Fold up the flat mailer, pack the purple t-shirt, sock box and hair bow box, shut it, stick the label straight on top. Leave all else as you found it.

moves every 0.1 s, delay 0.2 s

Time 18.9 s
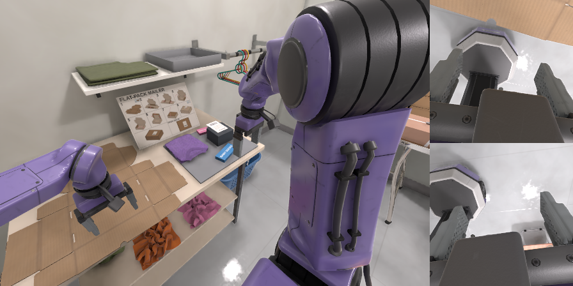C536 R527593367500600500570500571094e527507289 L429613313500600500570500571094e405547234 E455537

hold
R500498500 L500498500
R500492500e500492500 L500492500e500492500
R500483500e500483500 L500483500e500483500
R500473500e500475499 L500473500e500474500
R500466499e501471498 L500466499e501469499
R500466499e501470498 L500466499e501469499
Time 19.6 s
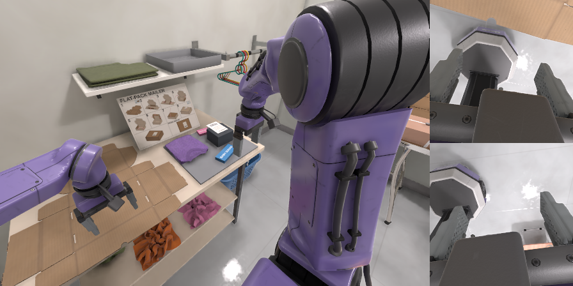C536 R527592367500600500570500571094e527508289 L429613313500600500570500571094e405548233 E455537

R500466500e501470498 L500466500e501469499
R500469500e500471500 L500469500e500471500
R500471500e500471500 L500471500e500471500
R500471500e500471500 L500471500e500471500
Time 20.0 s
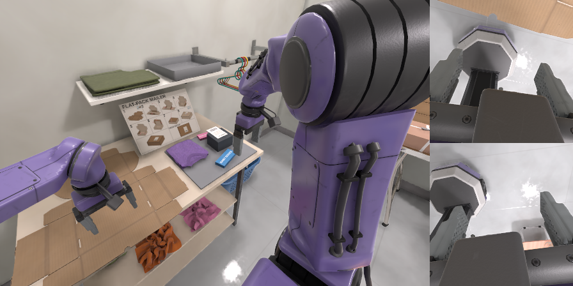C536 R527591367500600500570500571094e527508289 L429611313500600500570500571094e405547233 E455537

R500472500e500471500 L500472500e500471500
R500472500e500471501 L500472500e500472500
R500476500e499471502 L500477500e499474501
R500484500e499477502 L500484500e499480501
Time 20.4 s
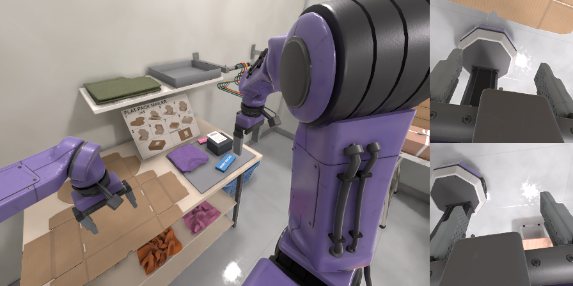C536 R527591367500600500570500571094e527508289 L429611313500600500570500571094e405547233 E455537

hold
hold
hold
hold
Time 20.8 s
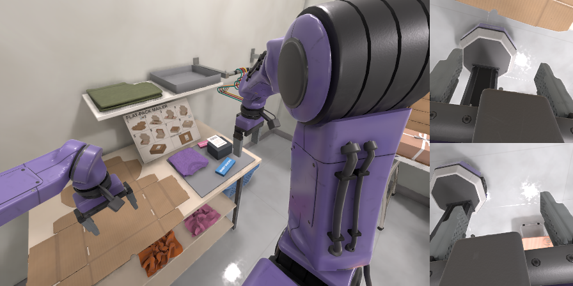C536 R527593367500600500570500571094e527507289 L429613313500600500570500571094e405547234 E455537

hold
L499500501501500501500
L496502504503501502500
L491505509506502503500
L486508515510504505500e491510497
L481510522515505507500e488513495
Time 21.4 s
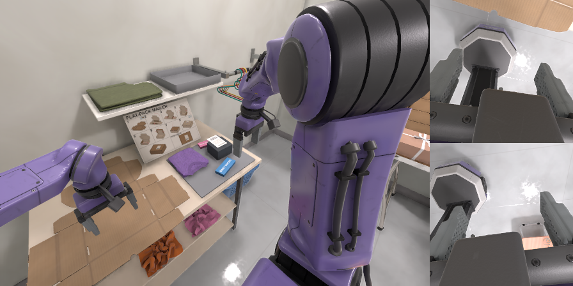C536 R527593367500600500570500571094e527507289 L429613313499600501570500571094e405547234 E455537

L479511528519507509500e485517493
L476510534523509510500e484520493
L477508539527511511500e482523491
L478503543532513512500e480526488
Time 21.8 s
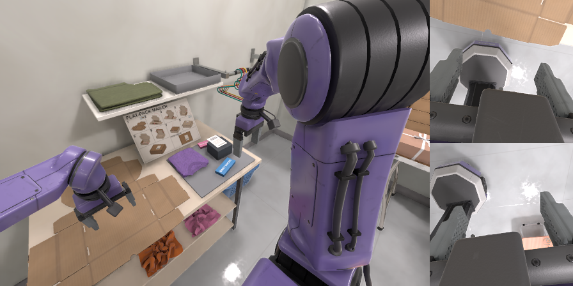C536 R527593367500600500570500571094e527507289 L424616319493599514574496568094e402550233 E455537

L482498546536516512500e478529485
L489490546539519512500e478533484
L498482544542522512500e478535481
L508473538544526512500e478538477
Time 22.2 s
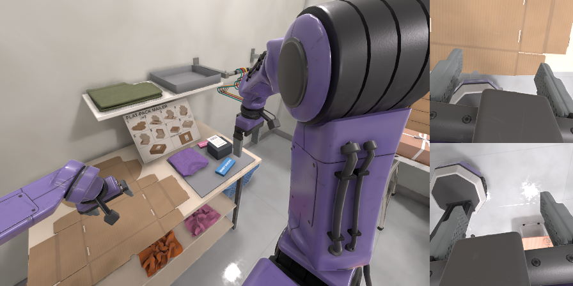C536 R527593367500600500570500571094e527507289 L417618331485589543582487555094e396558229 E455537

L518465528545529512500
L523453517545529508500e479535468
L525444503544529503500e481529466
L527439489540530498500e482525463
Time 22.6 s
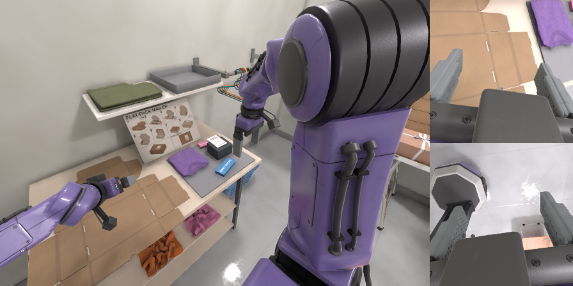C536 R527593367500600500570500571094e527507289 L417612344491560580595480525094e390568223 E455537

L530443473535533497500e484521460
L534453458529536499500
Re499500500 L537468444522539503500e488518456
L538485433515540507500e490518455
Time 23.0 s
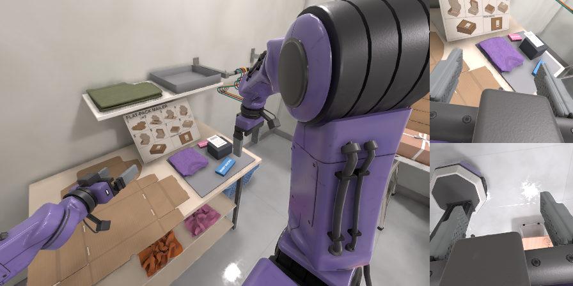C536 R527593367500600500570500571094e527507289 L425595344518521596597479487094e385576213 E455537

L535505424507541512500e492514455
L529525418499539517500e495515456
L520543415492537522500e497513457
L509557414486533527500e499510458
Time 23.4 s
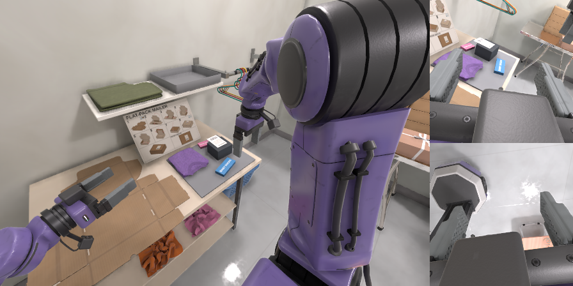C536 R527593367500600500570500571094e527507289 L436587326554504584584490447094e381581200 E455537

L496569414481528531500e501509458
L481575416477523534500e502505459
L467577419474517537500e504505462
L454574423473511538500e505501464
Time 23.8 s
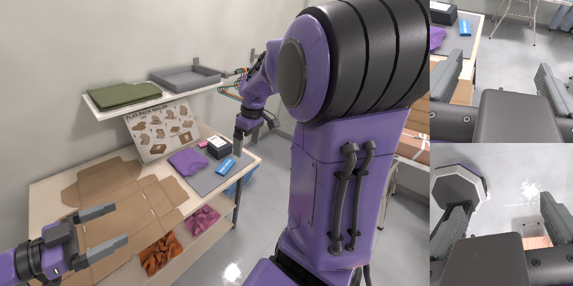C536 R527593367500600500570500571094e527507289 L441601300576528559561501421094e380584186 E455537

L444569427472506539500e506501467
L437560432473502539500e506499469
L433550436475499538500e507500472
L432539442477497537500e506498475
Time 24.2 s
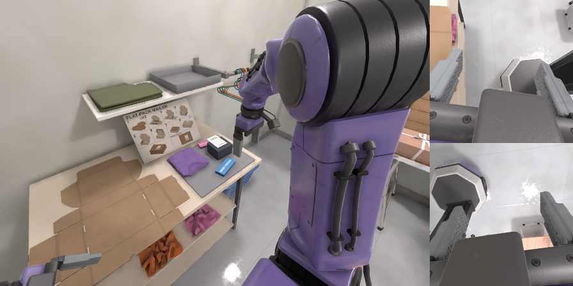C536 R527593367500600500570500571094e527507290 L430624277565567535548500412094e382586174 E455537

L435530447480495534500e507500477
L439521453482494531500e506498481
L446513459485494527500e506499483
L455508466488495523500e505499486
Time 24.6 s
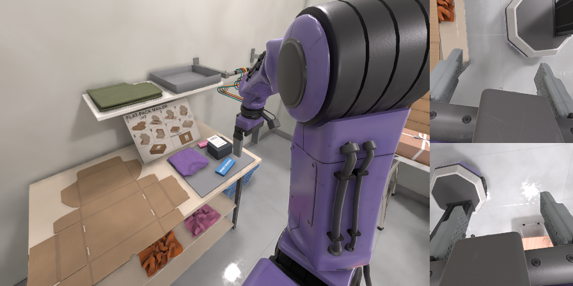C536 R527593367500600500570500571094e527507289 L411637258534593516551497414094e384585166 E455537

L463504473491496519500
L474502481493497514500
L483500488495498509500
hold
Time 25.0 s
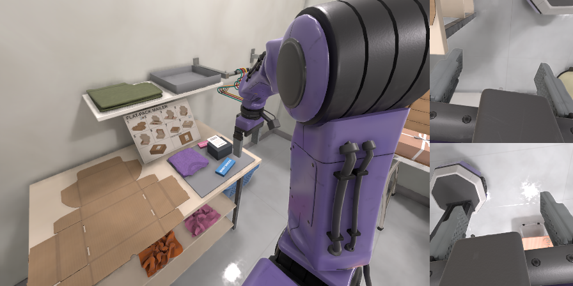C536 R527593367500600500570500571094e526507290 L396641247508600504556499417094e386585161 E455537

L496500497499499502500
L499500499
hold
hold
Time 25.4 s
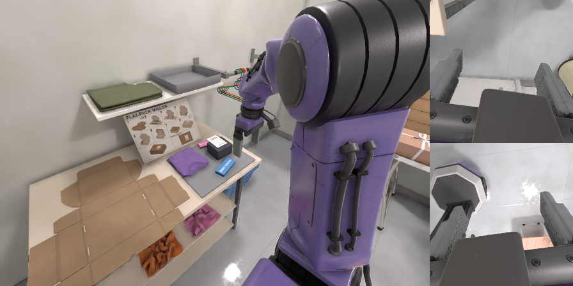C536 R527593367500600500570500571094e526507289 L392641244500600500558500418094e386585160 E455537

hold
R499504498499500499500
R496510495496499498500e499502506
R492521489492498496500e498503512
R487531483488497493500e497505519
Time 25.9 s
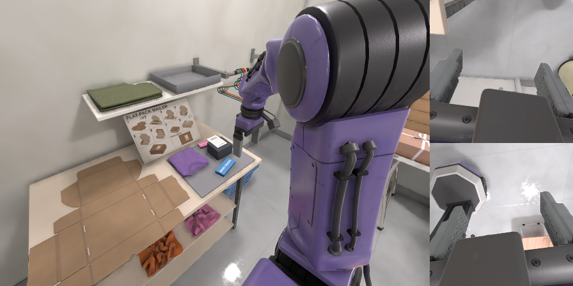C536 R527593367500600500570500571094e526507289 L392641244500600500558500419094e386585160 E455537

R484542475484496490500e495508526
R482551467480494487500e493511533
R481557459478493485500e492515539
R480560451476491483500e491520544
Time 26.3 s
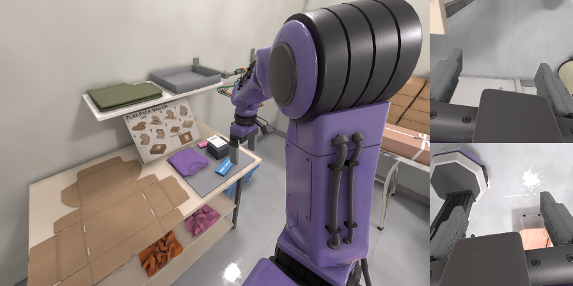C536 R523601363506599490569503573094e525508294 L392641244500600500558500419094e386584160 E455537

R481562443475489481500e491525548
R483561437476487480500e492530551
R485558432477485480500e493535553
R485553430479483481500e496541554
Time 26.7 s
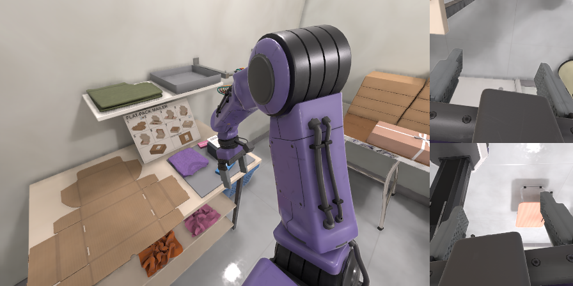C536 R518619350525591468563510577094e522514307 L392641244500600500558500419094e386584160 E455537

R485547430482481484500e499546554
R484541432486481487500e502551552
R482535436491481492500e506555549
R478529442495483497500e511558545
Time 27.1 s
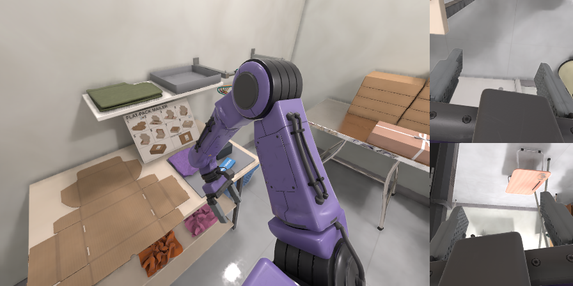C536 R513636329550574455552516584094e520525323 L392641244500600500558500419094e386584160 E455537

R473524448499486502500e517560542
R468519457503491508500e521561536
R463514466508496512500e527560532
R460510477511502516500e531558526
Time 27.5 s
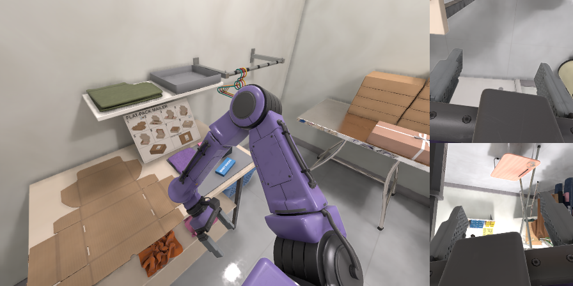C536 R507646310564566460536520591094e522542337 L392641244500600500558500419094e386584160 E455537

R457505488514508518500e534556521
R456501499516515520500e537552515
R457497510518520520500e538548510
R460494521519524520500e540542506
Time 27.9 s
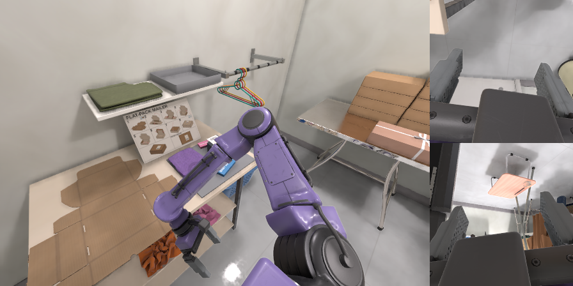C536 R496650301555577469531516594094e529560346 L392641244500600500558500419094e386584160 E455537

R465491530520527519500e540537503
R471489537520529517500e539531499 Le500499500
R477488542519530516500e536526496
R483488544518529514500e533522495
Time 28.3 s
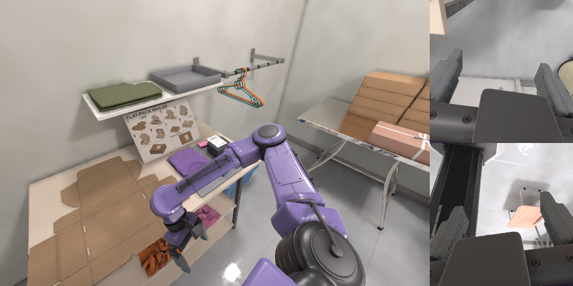C536 R483648305531592476549506587094e541574349 L392641244500600500558500419094e386584160 E455537

R488487543516527512500e531515495
R493488540514524510500e526513494
R496488535512520508500e522509495
R498490529510516506500e518506496
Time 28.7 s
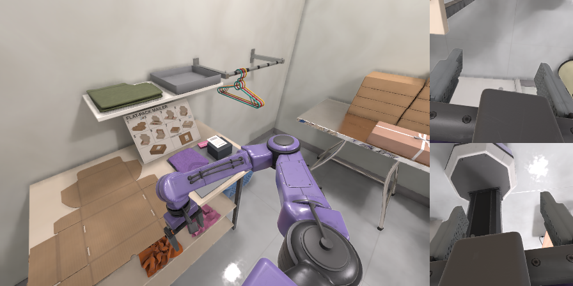C536 R477645318510599488573501569094e551581348 L392642244500600500558500419094e386585160 E455537

R500494521507512504500e512504497
R500496513505507503500
hold
hold
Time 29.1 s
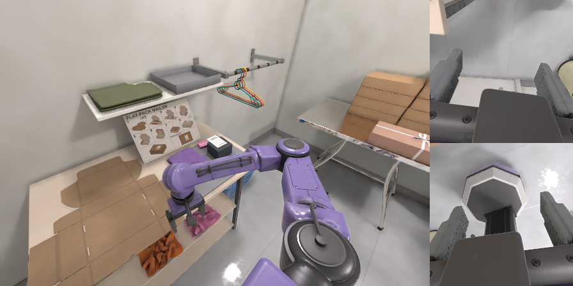C536 R476642328501600498585500553094e557583346 L392641244500600500558500419094e386585160 E455537

hold
hold
B500500498
B500500492
B500500482
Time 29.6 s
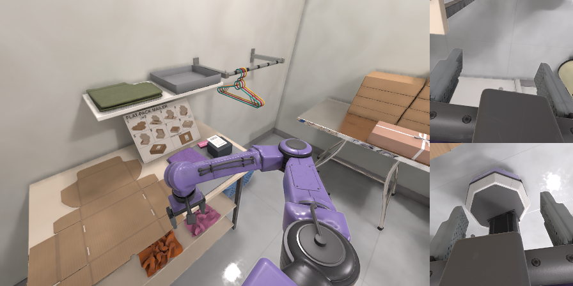C536 R476641329500600500586500551094e558583346 L392641244500600500558500419094e386585160 E455537

B500500470
R501500501 L501500501 B500500460
L501500502 B500500451
R502500501 B500500442
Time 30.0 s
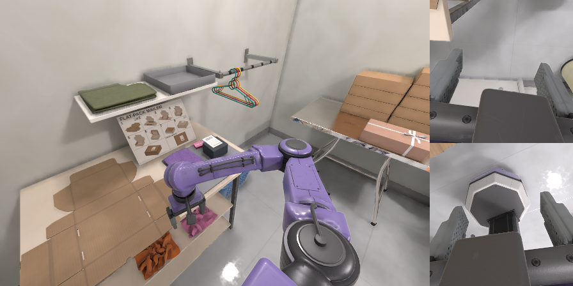C536 R476641329500600500586500551094e558583346 L392641244500600500558500419094e387585160 E455537

B500500434
B500500428
B500500423
B500500418
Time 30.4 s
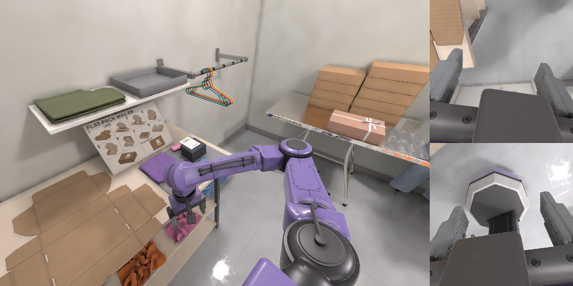C536 R476641329500600500586500551094e559583346 L392641244500600500558500419094e386585160 E455537

R501500500500501500500 L500499501500501500500 B500500414
B500500413
B500500413
L501500500 B500500414
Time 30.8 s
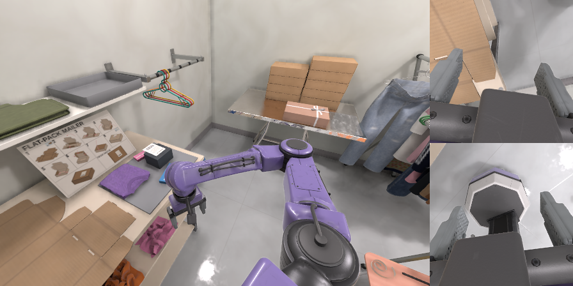C536 R476641329500600500586500551094e559583346 L392641244500600500558500419094e386585160 E455537

B500500416
B500500420
B500500425
B500500431
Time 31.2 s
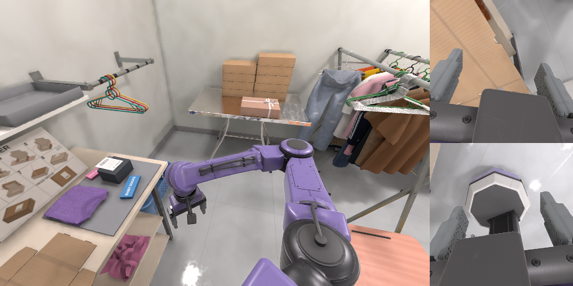C536 R476641329500600500587500550094e559583346 L392641244500600500557500418094e386585160 E455537

B500500438
R499499499 L500500499 B500500447
B500500456
B500500466
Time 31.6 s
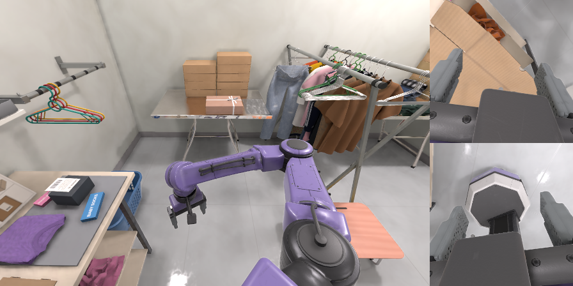C536 R476641329500600500587500550094e559583346 L392641244500600500557500418094e386585160 E455537

L499500499 B500500476
R499500500 L499500499500499500500 B500500487
R498500500500499500500 L499500498 B503500496
B511500500
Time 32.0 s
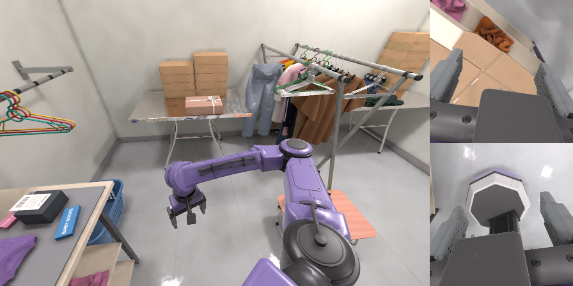C536 R476641329500600500587500550094e558583346 L392641244500600500557500418094e386585160 E455537

B524500501
B538500500
B549500500
R498502503 B558500500
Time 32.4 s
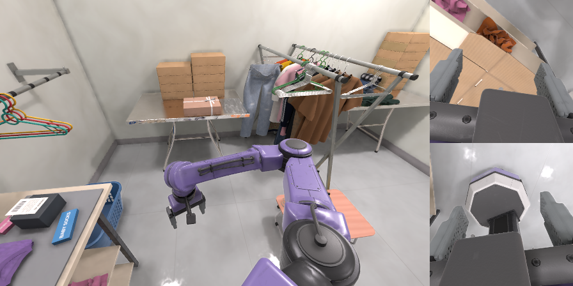C536 R475641330499600501586500551094e557583347 L391641244500600501558501419094e385585161 E455537

B565500500
B569500500
B569500500
B567500500
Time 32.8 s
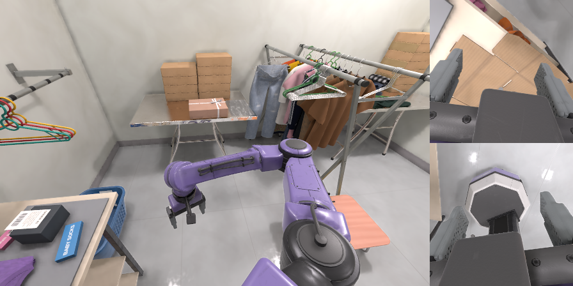C536 R476641329500600500586500551094e558583346 L392641244500600500558500419094e386585160 E455537

B563500500
B555500500
B545500500
R501499498500500500500 B534500500
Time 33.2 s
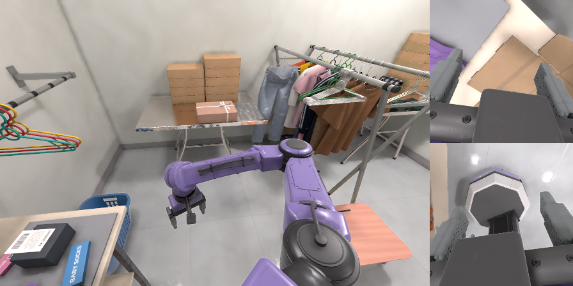C536 R476641329500600500586500551094e559583345 L392641244500600500558500419094e387584160 E455537

B521500500
hold
B501500505
B500500512
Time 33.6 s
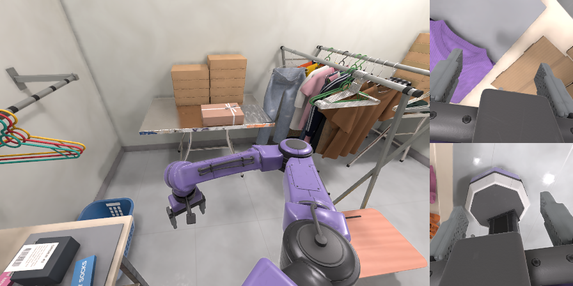C536 R476641329500600500586500551094e559583345 L392641243501600500558500419094e387584159 E455537

B501500521
B501500529
L498501500 B502500537
B503500545
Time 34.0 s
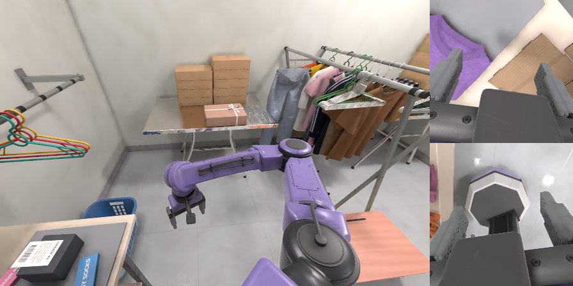C536 R475641329500600500586500551094e557583346 L391641244500600500558500419094e385585160 E455537

R500499499 B503500552
B503500558
B503500564
R499500500 B503500570
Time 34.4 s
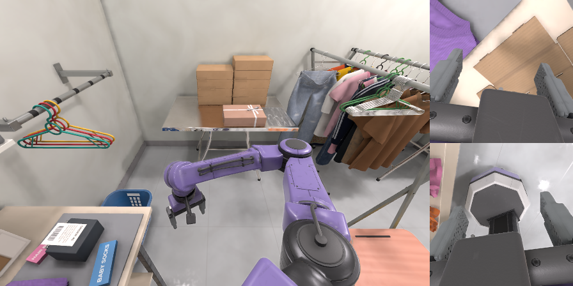C536 R476641329500600500586500551094e558583346 L392641244500600500558500419094e386585160 E455537

L500500499 B504500575
B504500579
B504500583
B504500586
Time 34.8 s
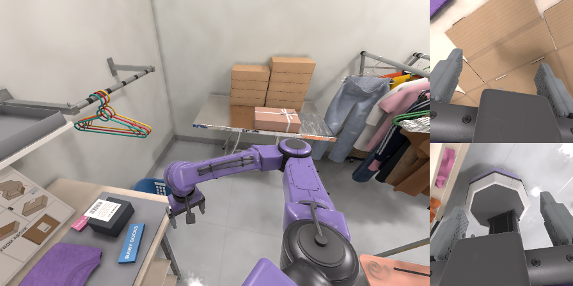C536 R476641329500600500586500551094e558583346 L392641243500600500558500419094e386584160 E455537

R500500499 B505500588
B505500590
B505500591
B504500591
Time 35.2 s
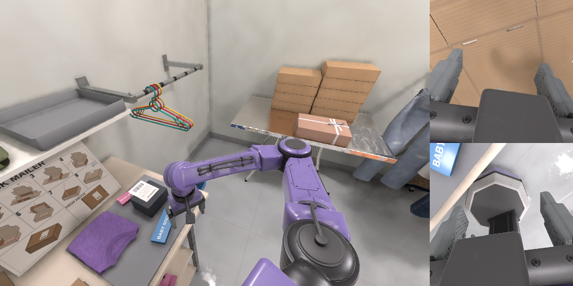C536 R475641329500600500586500551094e558583346 L392641243500600500558500419094e386584160 E455537

L500500499 B504500590
B504500589
B505500587
B505500584
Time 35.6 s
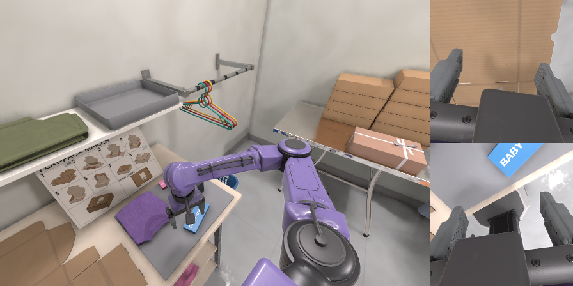C536 R476641329500600500586500551094e558583346 L392641243500600500558500419094e387584159 E455537

B505500580
B504500575
B503500570
L501499500 B503500564
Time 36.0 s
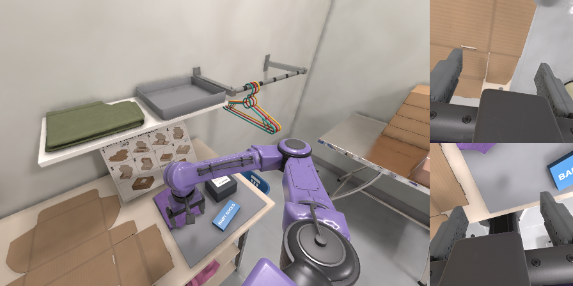C536 R476641329500600500586500551094e558583346 L392641243500600500558500419094e387584159 E455537

B503500558
B503500551
R501500501 L500500501 B503500544
L500500501 B502500536
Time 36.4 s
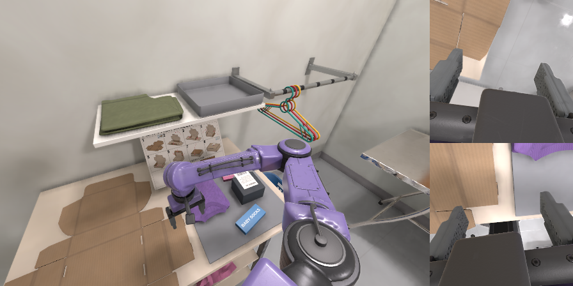C536 R475641329500600500586500551094e557583346 L392641243500600500558500419094e386584160 E455537

B502500529
B501500521
B501500512
R501500501 L500500501
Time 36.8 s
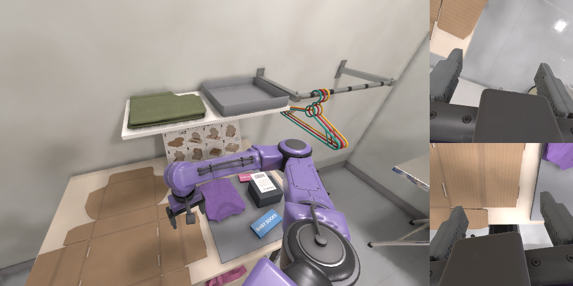C536 R476641329500600500586500551094e558583346 L392641244500600500558500419094e387584160 E455537

hold
hold
hold
hold
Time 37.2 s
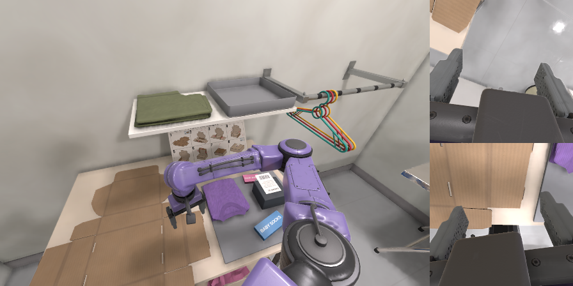C536 R476641329500600500586500551094e558583346 L392641244500600500558500419094e386584160 E455537

hold
E512508
E538526
E569547
E590561
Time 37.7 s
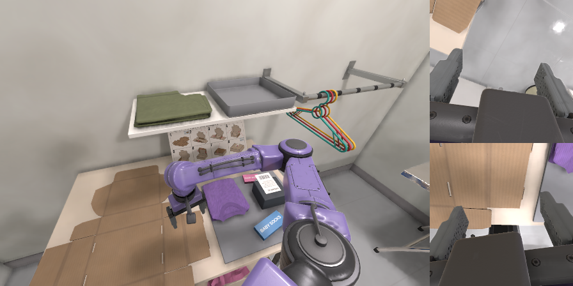C537 R476641330500600500586500550094e559583346 L392641244500600500558500418094e386584161 E455537

E589561
E566544
hold
hold
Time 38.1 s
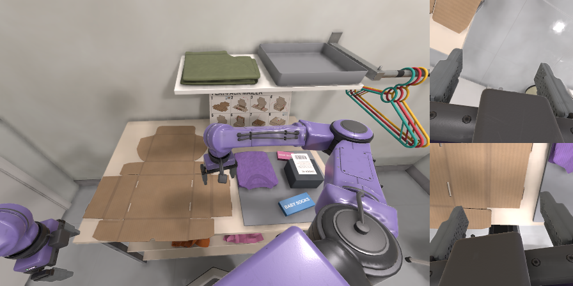C548 R507637334500600500597500523094e591579326 L401637278500600500531500405094e371580199 E473549

hold
hold
hold
hold
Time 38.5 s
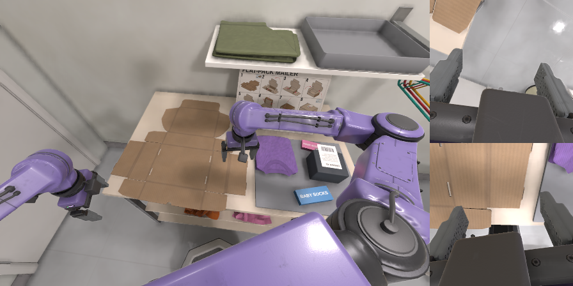C553 R520635334500600500599500510094e602577315 L408635291500600500519500402094e368579217 E480554

R502513515500504500460 L492513510500505500461
R505527529500507500460 L485527521500509500500
R507540543500510500460 L478539530500514500500
R508545548500511500460 L475544535500515500500
R508546550500512500460e487518507 L474546535501516500500
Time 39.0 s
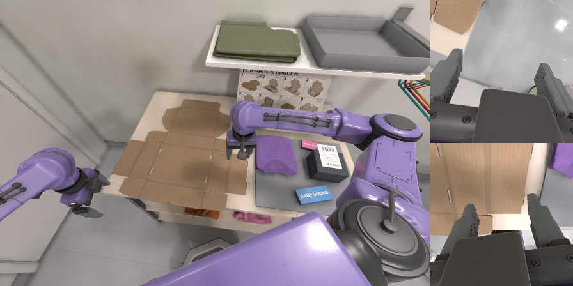C553 R521639339500600500600500506054e601578315 L405639295500600500514500401094e368580219 E480554

R509546550501512500475 L474546535501516500500
R509546550501512500500 L474546534501516501500e509523523
R508546548501511500500 L475545533501516501500e511524525
R506543536501508500500 L482542525501512501500e510522519
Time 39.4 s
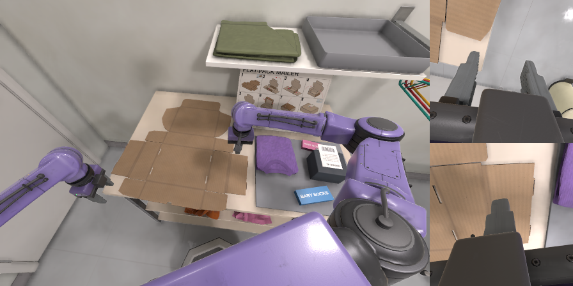C553 R523653353500600499600500494000e598583317 L398653305501600499497499400055e370585226 E480554

R503538521501505500500 L489538515e508518512
R502529508 L496529506
R501520502 L499519501
R500515500 L500512500
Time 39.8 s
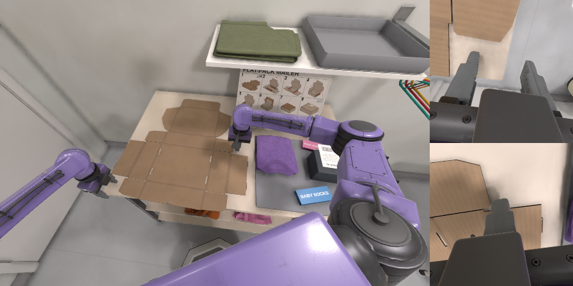C553 R525666364500600499599499485000e592588319 L392666312500600499485499401055e373592232 E480554

R500511500 L500509500
R500508500
L500504500
hold
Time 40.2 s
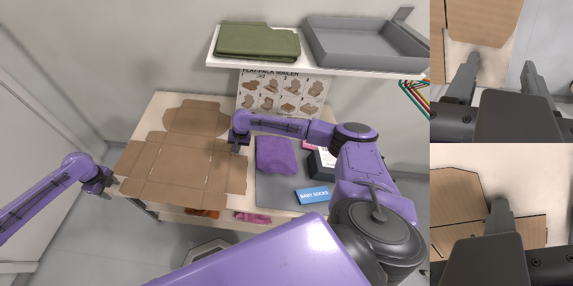C553 R525671364500600500599500485000e591590320 L392670312500600500485500401055e373594233 E480554

hold
hold
R496502497 L506500496500499500500
R492501496500499500500 L511499491500497500500
R488500499500496500500 L514499485500495500500
